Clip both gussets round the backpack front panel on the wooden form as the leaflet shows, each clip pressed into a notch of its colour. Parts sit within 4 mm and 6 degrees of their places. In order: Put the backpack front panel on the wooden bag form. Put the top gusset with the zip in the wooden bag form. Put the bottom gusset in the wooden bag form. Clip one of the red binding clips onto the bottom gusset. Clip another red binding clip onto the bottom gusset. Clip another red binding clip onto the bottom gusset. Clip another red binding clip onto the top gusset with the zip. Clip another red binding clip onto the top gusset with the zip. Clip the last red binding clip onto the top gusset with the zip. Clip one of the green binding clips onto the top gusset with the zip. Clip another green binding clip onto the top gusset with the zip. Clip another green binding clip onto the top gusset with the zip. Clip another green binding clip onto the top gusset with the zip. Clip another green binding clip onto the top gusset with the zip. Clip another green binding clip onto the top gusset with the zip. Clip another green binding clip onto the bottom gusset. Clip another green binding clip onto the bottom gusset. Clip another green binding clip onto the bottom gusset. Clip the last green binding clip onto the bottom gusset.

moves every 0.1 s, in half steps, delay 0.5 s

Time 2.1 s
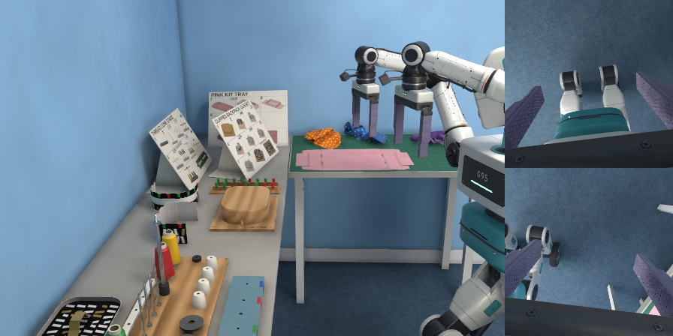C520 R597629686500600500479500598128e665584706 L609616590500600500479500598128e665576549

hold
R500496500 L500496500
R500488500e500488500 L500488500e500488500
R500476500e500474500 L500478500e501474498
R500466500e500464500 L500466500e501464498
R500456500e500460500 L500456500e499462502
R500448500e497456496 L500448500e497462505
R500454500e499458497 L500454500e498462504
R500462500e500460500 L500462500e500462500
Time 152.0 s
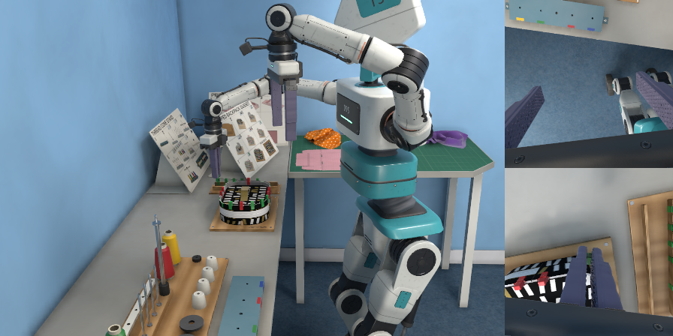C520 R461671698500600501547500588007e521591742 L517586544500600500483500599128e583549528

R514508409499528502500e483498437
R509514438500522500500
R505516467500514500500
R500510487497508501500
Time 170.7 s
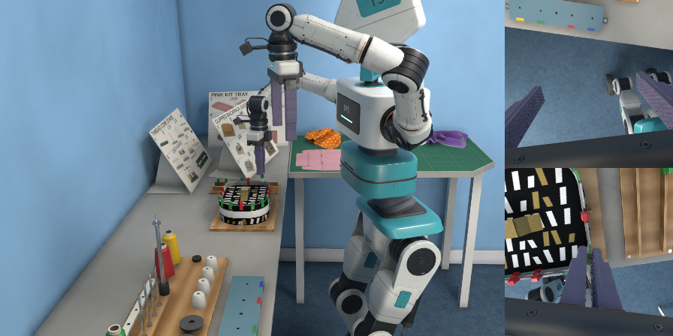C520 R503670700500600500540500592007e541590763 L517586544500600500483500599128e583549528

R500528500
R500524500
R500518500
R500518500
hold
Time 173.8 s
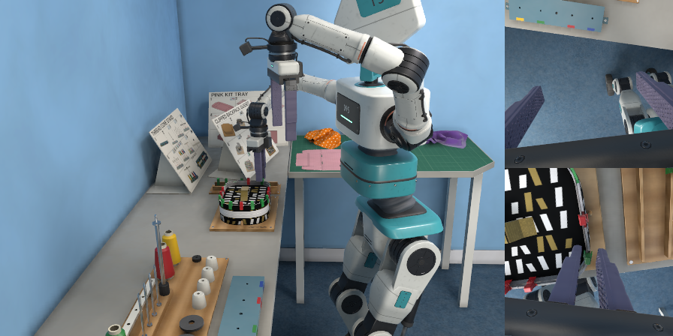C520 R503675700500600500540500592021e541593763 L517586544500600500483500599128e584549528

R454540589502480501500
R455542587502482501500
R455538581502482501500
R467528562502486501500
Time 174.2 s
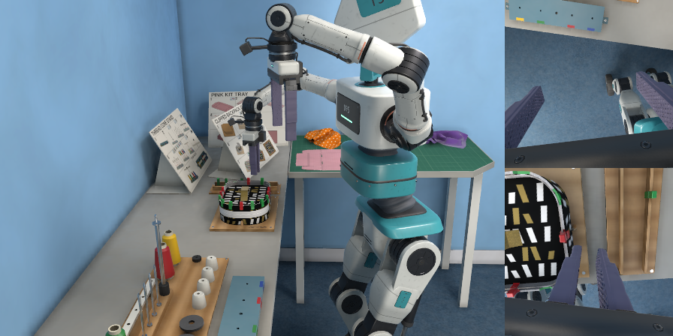C520 R497673712500600500531500595021e545592767 L517586544500600500483500599128e584549528

R480518537502492501500
R491508515
R496502505
hold
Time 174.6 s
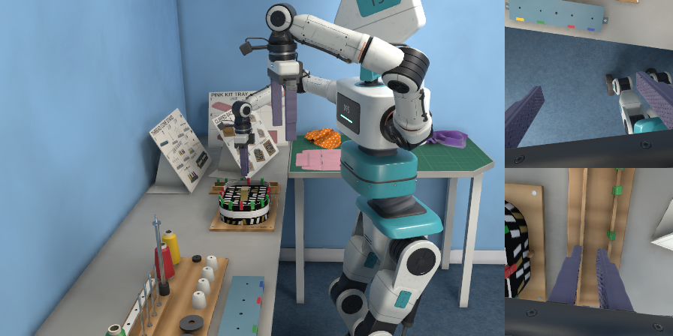C520 R486682732500600499517501599021e549596769 L517586544500600500483500599128e584549528

hold
R501506498
R501514498
R500522500
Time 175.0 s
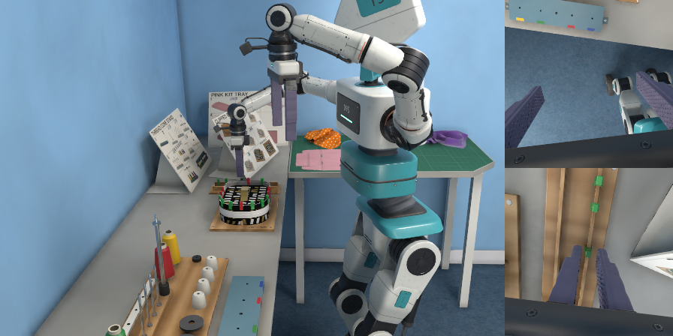C520 R483685739500600500511500599021e548597769 L517586544500600500483500599128e584549528

R500524500
R500518500e497496496
R500512500
R498504499499498502500
hold
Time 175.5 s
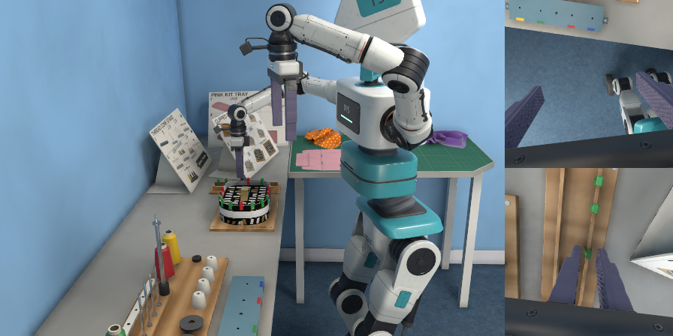C520 R482687739500600500511500599021e548597768 L517586544500600500483500599128e584549528

hold
R500500500500500500479
hold
hold
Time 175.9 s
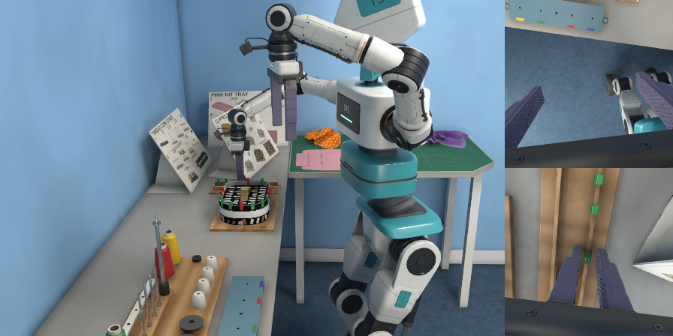C520 R482691739500600500511500599021e547597768 L517586544500600500483500599128e584549528

hold
hold
hold
R500498500
R500490500
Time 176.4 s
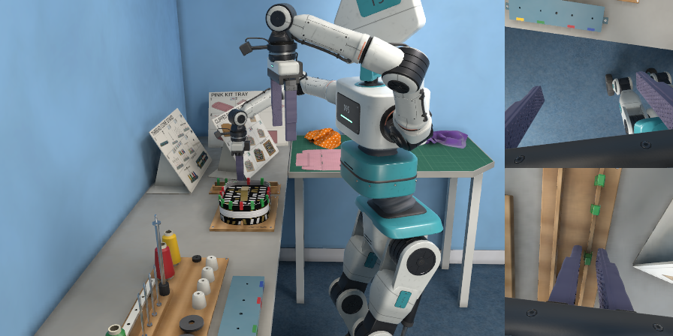C520 R482691739500600500511500599021e547597768 L517586544500600500483500599128e584549528

R499476497500498500500
R499458484500494500500
R496446467500490500500
R490444442501486498500
R485448418499482497500
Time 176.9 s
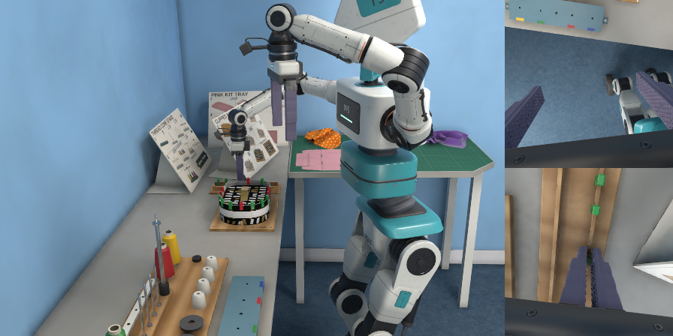C520 R482691739500600500511500599007e547597768 L517586544500600500483500599128e584549528

R485454405500480500500e451474464
R484458402500480500500
R485468409500482500500
R487480419498484499500
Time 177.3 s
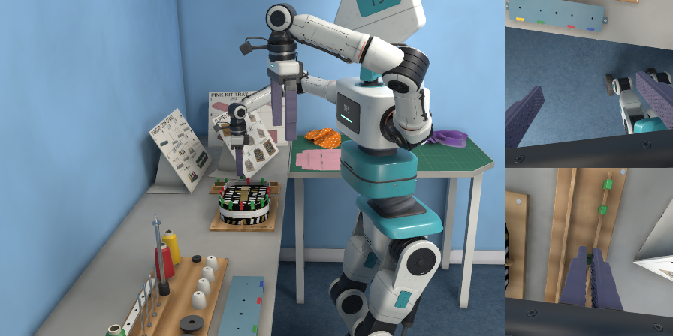C520 R482682735499600500506500600007e547596768 L517586544500600500483500599128e584549528

R491494445498486499500
R496504471497492501500
R499508488499496502500
hold
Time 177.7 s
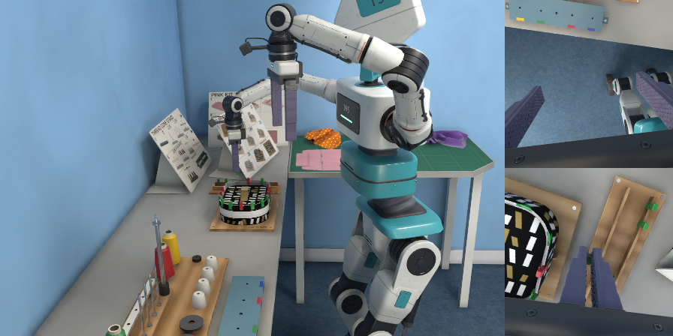C520 R479672715500600501491499600007e537591760 L517586544500600500483500599128e583549528

R500500500
hold
hold
hold
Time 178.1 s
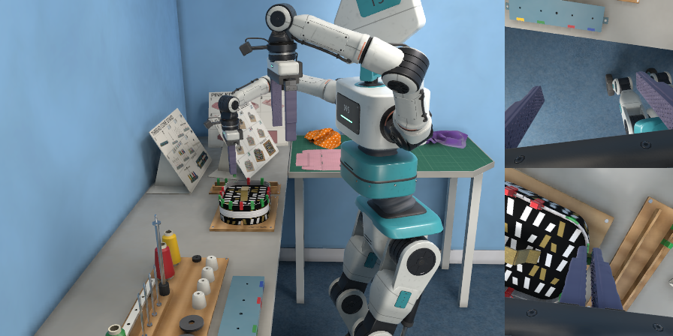C520 R477670702500600500482500598007e530589754 L517586544500600500483500599128e584549528

R499506502
R499514502
R499524502
R499530502
R500530500e495504496
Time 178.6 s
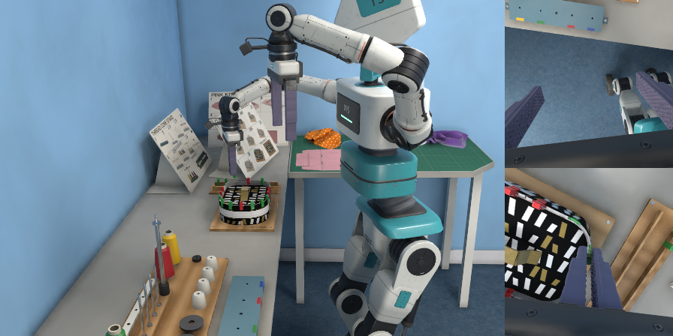C520 R477670702500600500481500598007e530589754 L517586544500600500483500599128e584549528

R500524500
R498516499
R500520500
hold
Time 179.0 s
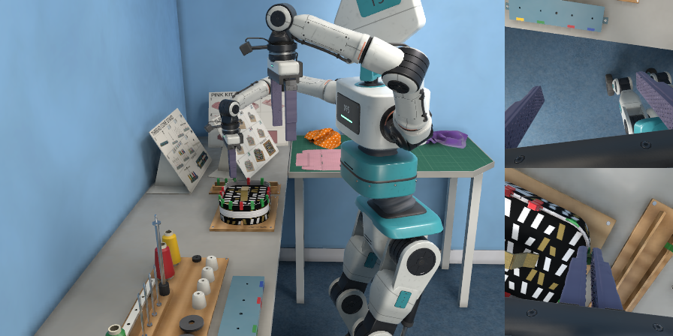C520 R477674702500600500481500598007e530591753 L517586544500600500483500599128e584549528

R500518500498500499500
R500512500
R500504500
R500496500
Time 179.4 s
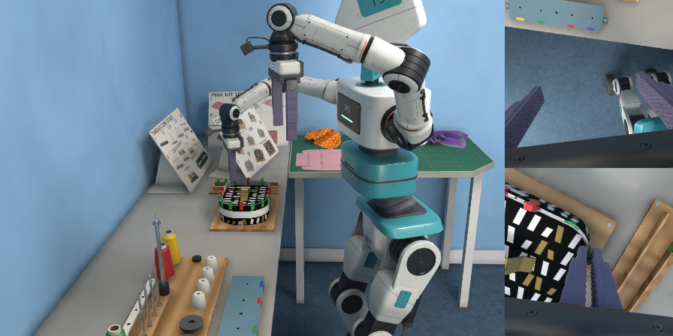C520 R477677702499600500481499598007e529591753 L517586544500600500483500599128e584549528

R500490500
R500490500
hold
hold
hold
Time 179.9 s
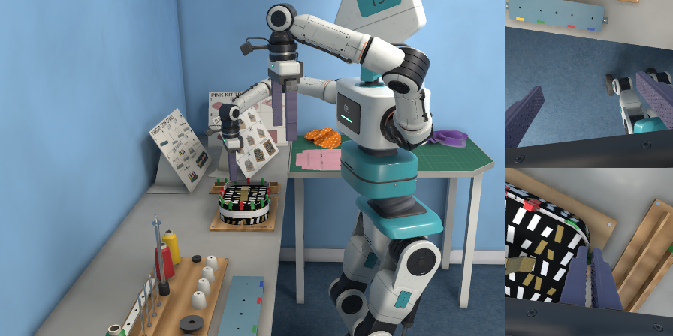C520 R477677702500600500481500598007e529591753 L517586544500600500483500599128e584549528

R500502500
R500506500
R500508500
R500506500500500500514
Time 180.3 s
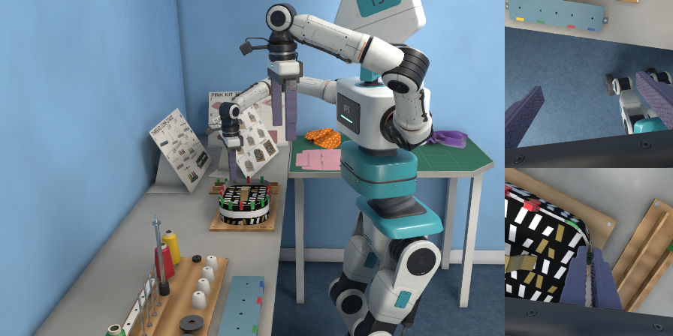C520 R477676702500600500481500598007e530591753 L517586544500600500483500599128e583549528

R500504500
hold
hold
hold
hold
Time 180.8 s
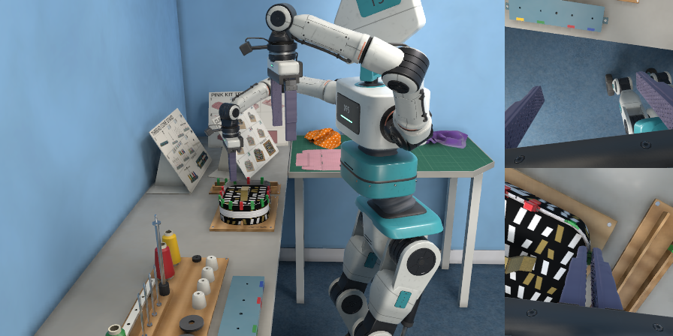C520 R477677702500600500481500598007e529591753 L517586544500600500483500599128e584549528

R500498500
R500490500
R498482504500502500500
R495478520500508500500
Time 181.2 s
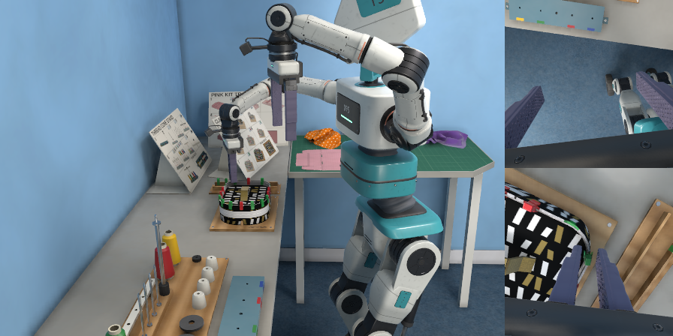C520 R476677702500600500481500598021e529592753 L517586544500600500483500599128e584549528

R489480541500512500500
R483498565500514500500
R477518582500518500500e519508520
R475534590501520498500e518510517
R475540590500520500500e512514512
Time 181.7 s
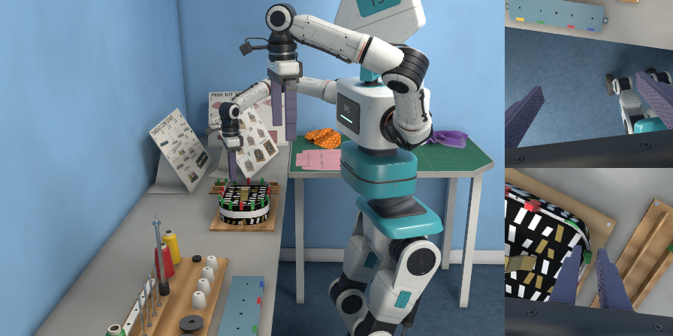C520 R476675703500600500481500598021e530591754 L517586544500600500483500599128e584549528

R476540588500518500500
R478534580502516501500
R485526561502514501500
R489518537502510501500
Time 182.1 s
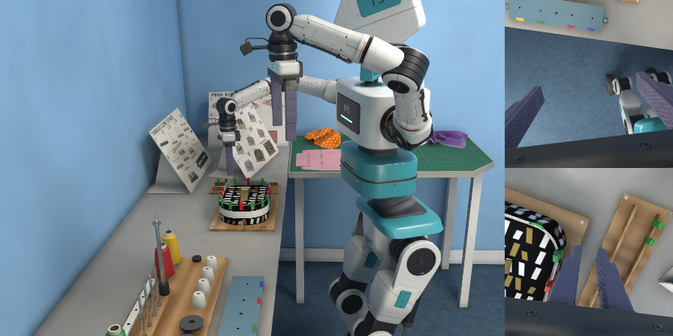C520 R473674716500600499493501600021e534592758 L517586544500600500483500599128e584549528

R494508517
hold
hold
hold
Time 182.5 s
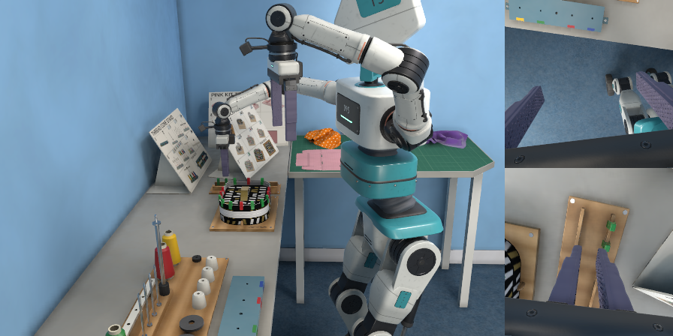C520 R467683735501600499507501600021e536595760 L517586544500600500483500599128e583549528

R500506500
R500514500
R500522500
R500524500
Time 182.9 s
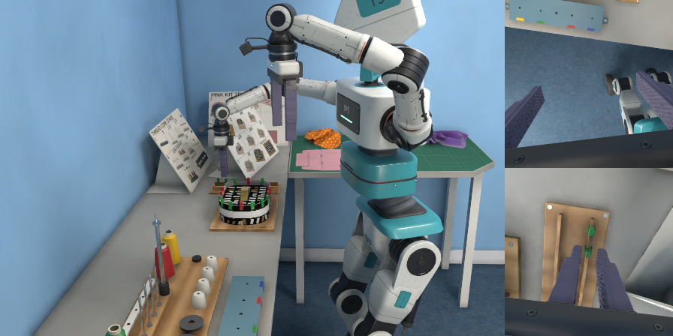C520 R466685741500600500511500599021e535597760 L517586544500600500483500599128e583549528

R500518500
R500510500
hold
R500502500
